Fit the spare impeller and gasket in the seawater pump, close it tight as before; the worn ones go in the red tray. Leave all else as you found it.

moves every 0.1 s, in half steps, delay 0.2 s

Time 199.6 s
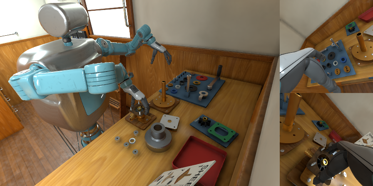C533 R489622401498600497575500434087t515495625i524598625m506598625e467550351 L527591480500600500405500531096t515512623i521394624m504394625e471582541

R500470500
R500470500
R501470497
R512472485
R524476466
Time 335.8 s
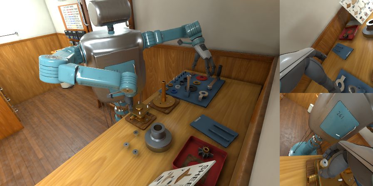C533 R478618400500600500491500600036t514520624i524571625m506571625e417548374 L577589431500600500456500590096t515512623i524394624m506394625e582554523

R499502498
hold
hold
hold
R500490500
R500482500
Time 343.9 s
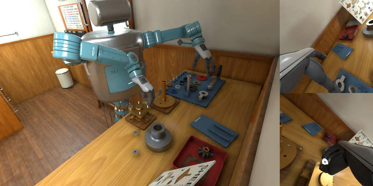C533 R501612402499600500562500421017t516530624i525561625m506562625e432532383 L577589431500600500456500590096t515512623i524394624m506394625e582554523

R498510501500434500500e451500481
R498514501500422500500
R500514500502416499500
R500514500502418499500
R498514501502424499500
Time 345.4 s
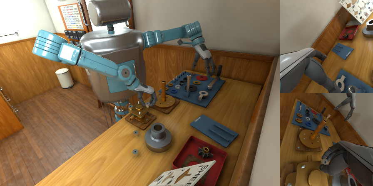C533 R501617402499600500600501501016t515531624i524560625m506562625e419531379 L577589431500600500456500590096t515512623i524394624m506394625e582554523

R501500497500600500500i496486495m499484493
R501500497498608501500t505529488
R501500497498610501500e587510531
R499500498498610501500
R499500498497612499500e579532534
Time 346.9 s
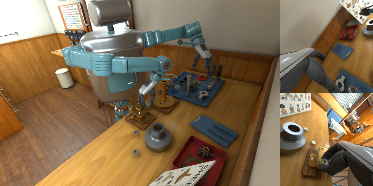C533 R501617402500600501405500470016t515530624i524560626m507562625e457555396 L577589431500600500456500590096t515512623i524394624m506394625e582554523

R499500503500610500500
R499502503500610500500
R499500503499610498500
R501500502499610498500
R501500502499610498500e420502439
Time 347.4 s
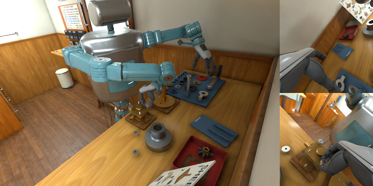C533 R501617402500600500424500565016t516530624i524560625m507561625e455560394 L577589431500600500456500590096t515512623i524394624m506394625e582554523

R501500502501594497500
R501500502502568499500
R501500502502540499500
hold
hold
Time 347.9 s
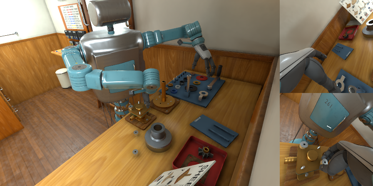C533 R501617402500600500497500600016t515530624i524560625m507561625e436561380 L577589431500600500456500590096t515512623i524394624m506394625e582554523

Rt504529488i497486494m499487493
Rt502515496i499493498m499494497
Rt500499500i500501500m500500501
Rm500501500
Rt500499500i500502500m500502500
Rt500500499i500502500m500502500
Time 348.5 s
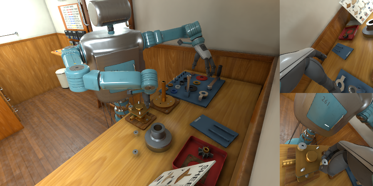C533 R501617402500600500499500600019t515527624i524561626m506562626e435561380 L577589431500600500456500590096t515512623i524394624m506394625e582554523

Rt500498500i500504500m500504500
Rt500495500i500508500m500506500
Rm500506500
Rt500498500
Rt500501500
R499500498500496500500
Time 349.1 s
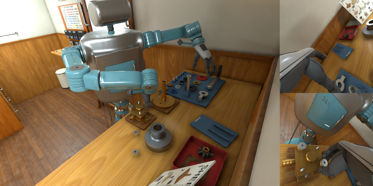C533 R501617402500600500498500600033t515522624i524570625m507570625e435561380 L577589431500600500456500590096t515512623i524394624m506394625e582554523

R499498498500490500500
R499494498500460500500
R497490499498420501500
R500492500498396501500
R500496500500390500500
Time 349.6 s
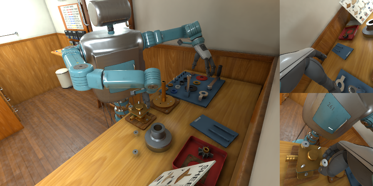C533 R500616402501600500468500595032t515523624i524570626m507570625e443561384 L577589431500600500456500590096t515512623i524394624m506394625e582554523

R500498500500388500500
R500500500498386501500
R500500500498386501500e530472532
R500500500498388501500
R499500498500390500500
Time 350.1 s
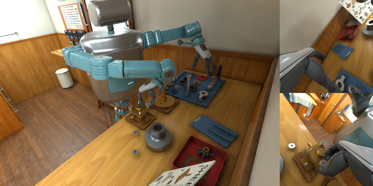C533 R500615402501600500402501521032t515523624i524570626m507570625e457557396 L577589431500600500456500590096t515512623i524394624m506394625e582554523

R500500500500388500500e490484491
R500500500500388500500e480494479
R502500499500390500500e471500470
R502500499500390500500e462496464
R502500499500388500500e452502459
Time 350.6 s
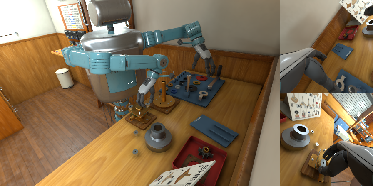C533 R500615402500600500425500434032t515523624i524570626m507570625e455553395 L577589431500600500456500590096t515512623i524394624m506394625e582554523

R500500500500388500500e442516454
R501500502500390500500e430510450
R500500500500390500500
R500500500500388500500
R499500503500388500500
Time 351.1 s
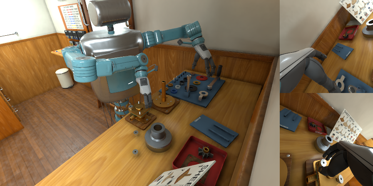C533 R501615402500600500518500402032t515523624i524570626m507570625e442554384 L577589431500600500456500590096t515512623i524394624m506394625e582554523

R498500501501388502500
R500502500501392502500
R500506500502396499500
R500508500502404499500t500505500i500494500m500495500
R501508497502418499500
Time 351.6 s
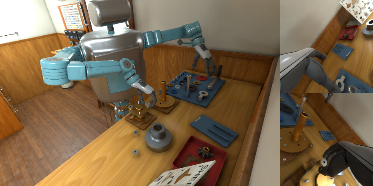C533 R501616402499600499593501464032t515523624i524570626m507570625e419550374 L577589431500600500456500590096t515512623i524394624m506394625e582554523

R503504497502442499500t500505500i500494500m500495500
R503502497502472499500t500504500i499494500m500495500
Rt500504500i500494500m500495500
Rt500499500i500499500m500497500
Rt500511497i499494498m500495498
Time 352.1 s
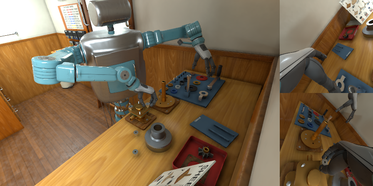C533 R501617402500600500599500517020t515528625i524563626m507564626e412548373 L577589431500600500456500590096t515512623i524394624m506394625e582554523

R498502501500510500500t502523492i498489496m499490495
R498502501498532501500t503533487i497484494m499486493
R498502501499558503500t503531487i497485494m499486493e510522499
R499502498500586500500i496484494m499484493e523540500
R501500497500604500500
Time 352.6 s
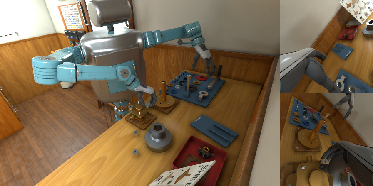C533 R501617402499600499600501501016t516531624i525561625m506563625e412548373 L577589431500600500456500590096t515512623i524394624m506394625e582554523

R501500497499612498500
R501500496499612498500
R499500496500612500500e595508535
R499500496499612503500
R497500497499612503500e586502547
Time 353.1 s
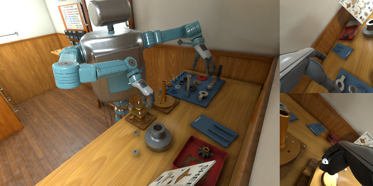C533 R501617402500600501550501413015t517531624i523561626m505562625e432556378 L577589431500600500456500590096t515512623i524394624m506394625e582554523

R497500497498612501500
R495500498498610501500t501530487i498483493
R495500498500610500500e555502542
R496502499500610500500e548476541
R496500499500610500500e540476537
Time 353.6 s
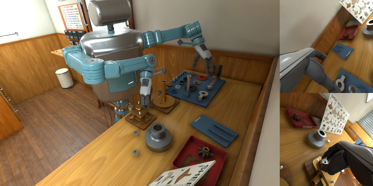C533 R501617402500600501461501408015t517531624i524560625m505561625e448559388 L577589431500600500456500590096t515512623i524394624m506394625e582554523

R496500499500610500500e529490528
R496500499500612500500e520502521
R496500501500612500500
R496500501502610499500
R496500501502610499500
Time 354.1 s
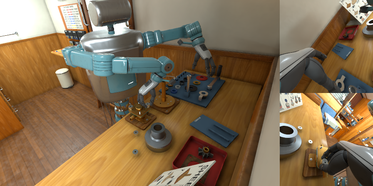C533 R501617401500600500400500496015t516531624i525559625m505561625e458557397 L577589431500600500456500590096t515512623i524394624m506394625e582554523

R497500503502610499500
R499500503500610500500t501531487i496486495e456508458
R499500503500612500500
R499500503501612497500
R501500502501600497500t502518494i498492497m500492496
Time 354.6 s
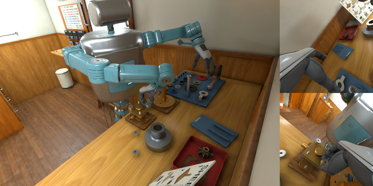C533 R500617402500600499444501583015t514530624i524559625m505561625e449561389 L577589431500600500456500590096t515512623i524394624m506394625e582554523

R501500502502574499500t501502500i500499500m500499500
R501500502502542499500t501499500i501501500m500500499
R501498502502510499500t501499500i500501500m500501500
R502496499500472500500t501499500i500502500m500502500
R502492499500428500500t501499500i500503500m500502500
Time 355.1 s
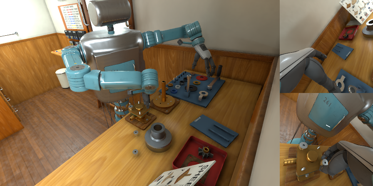C533 R500617402500600500496500600020t513527624i525561626m505563625e436561380 L577589431500600500456500590096t515512623i524394624m506394625e582554523

R500490500498400501500t501495499i500509499m500507500
R500494500498388501500m501506500
R499498498500386500500t501497500i499506500
R499500498500386500500t500500501
R499500498498388501500
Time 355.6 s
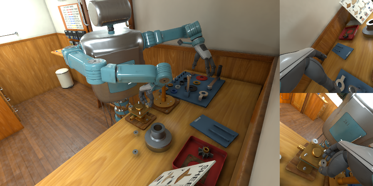C533 R501615402501600500429500570031t515523624i525569625m505569625e450560390 L577589431500600500456500590096t515512623i524394624m506394625e582554523

R499498498498388501500t500501500e520468521
R499500498498388501500
R499500498500388500500e494478494
R500500500500388500500e483496481
R500500500500388500500e471494472
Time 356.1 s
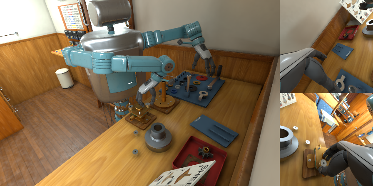C533 R500615402500600500403500474032t515524624i524570625m506570625e458554397 L577589431500600500456500590096t515512623i524394624m506394625e582554523

R500500500500390500500e466494467
R502498499500390500500e455502461
R501500502500388500500e444518454
R500500500500388500500e435512453
R500500500500390500500
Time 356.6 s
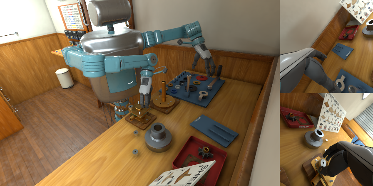C533 R501615401500600500483500401032t515524624i524570625m506570625e446554387 L577589431500600500456500590096t515512623i524394624m506394625e582554523

R500500500500390500500
R501500502500388500500
R500500500501388502500
R500502500503390501500
R500506500502394499500
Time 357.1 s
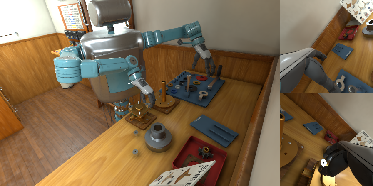C533 R501615402499600499569500428032t515524624i524570625m506570625e429551377 L577589431500600500456500590096t515512623i524394624m506394625e582554523

R500508500502402499500t500504500i500496500m500496500
R500508500502416499500t500505500i500495500m500495500
R501506497502436499500i500495500m500495500
R503502497500466500500t500504500i500495500m500495500
R502502499500490500500t500504500i500495500m500495500
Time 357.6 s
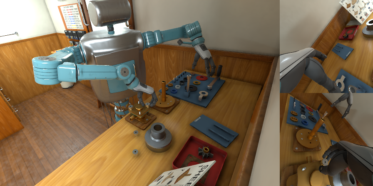C533 R501617402500600500599501512023t515528624i524566625m506566625e412548373 L577589431500600500456500590096t515512623i524394624m506394625e582554523

R500500500t500499500i500495500m500495500
Rt500502500i500499500m500499500
R500502500500506500500t501515496i499494498m500494497
R498502501500526500500t502527491i498489496m500488494
R498502501501552502500t503532486i497485494m500485492e508518499
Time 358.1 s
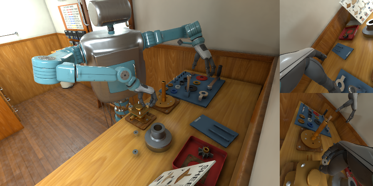C533 R501617402500600500599500515019t515529625i524562626m506562626e412548373 L577589431500600500456500590096t515512623i524394624m506394625e582554523

R500502500501582502500t504530487e521538499
R502500499500602500500t505530487i497484494m499483492
R501500497499610498500
R499500498497612499500
R499500498498612501500e597508534
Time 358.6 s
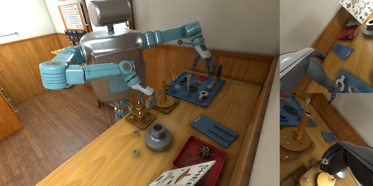C533 R501617402499600501583501444016t514531624i524561625m507562625e421554374 L577589431500600500456500590096t515512623i524394624m506394625e582554523

R499500498500612500500
R499500498500612500500e588502546
R499500498498612501500
R499500498498610501500
R497500499500610500500e555506542
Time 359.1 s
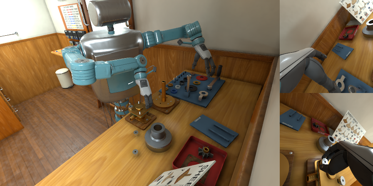C533 R501617402500600501494501400016t514531624i524561625m507562625e444557385 L577589431500600500456500590096t515512623i524394624m506394625e582554523

R497500499500610500500t506531487m498484493e548482541
R497500499499610503500e541478539
R497500499500610500500e532486531
R497500499500610500500e520498523
R497500499500610500500
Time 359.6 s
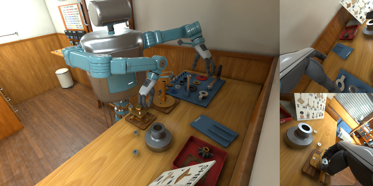C533 R501617402500600501412500453015t516530624i524561625m506560625e457555395 L577589431500600500456500590096t515512623i524394624m506394625e582554523

R497500499500610500500
R496500499500610500500
R496500501500610500500
R498500501500612500500t503532486m500487494e458508459
R498500501500612500500
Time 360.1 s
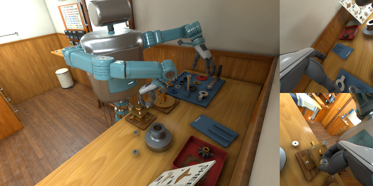C533 R501617402500600500413500550015t516530624i524561625m505560625e455560394 L577589431500600500456500590096t515512623i524394624m506394625e582554523

R498500501500610500500
R498500501501602497500t502522493i498490497m500491496
R498500501501578497500t501505499i500498499m500498499
R498500501502550499500t501499500i500501500m499500500
R498498501500516500500t502499500i500502500m500501500
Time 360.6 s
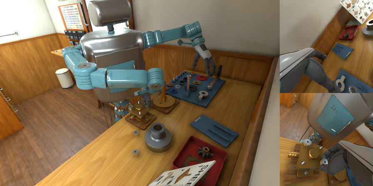C533 R501617402500600499482501598016t515530624i524561625m506561625e442561383 L577589431500600500456500590096t515512623i524394624m506394625e582554523

R498496501499482498500t502499500i500502500m500501500
R499492498499438498500t501499500i500503500m500502500
R499490498499404498500t500495499i500507500m500507499
R500494500500390500500m500508499
R500500500500386500500t499497500m501505500
